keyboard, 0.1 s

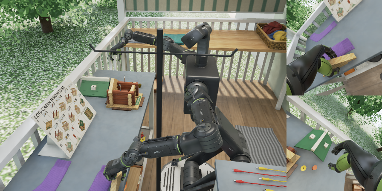R -232 712 1688, -3 100 -4, -98 -2 17, 37, tips 15 21 124, 23 72 125, 7 73 125, -10 40 66, -21 39 59. L -149 893 723, 0 100 -1, 99 0 -17, 37, tips 15 -21 124, 23 -73 125, 6 -73 125, -10 -40 66, -21 -39 59. Base. Camera 942, -1 53 85, 100 3 0

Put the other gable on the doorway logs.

L> x20 thumb 0 -6 0 index 0 6 0 middle 0 6 0
